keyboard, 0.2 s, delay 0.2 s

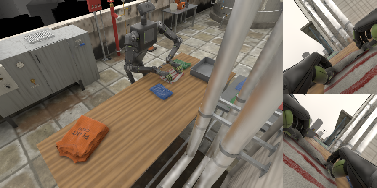R 286 1091 1378, 55 73 -40, 62 -68 -39, 3, tips 18 45 121, 21 62 127, 4 62 127, -13 56 122, -28 57 110. L 399 1083 1492, 38 73 -57, -40 69 60, 4, tips 18 -44 121, 21 -63 126, 3 -62 126, -13 -57 122, -28 -58 109. Base. Camera 1113, -3 68 73, 100 4 0

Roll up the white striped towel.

R> a1 r1 w1 i2 j2 z16 thumb -1 -3 0 little -1 2 0 L> a1 w1 i2 j2 z14 thumb 0 2 1
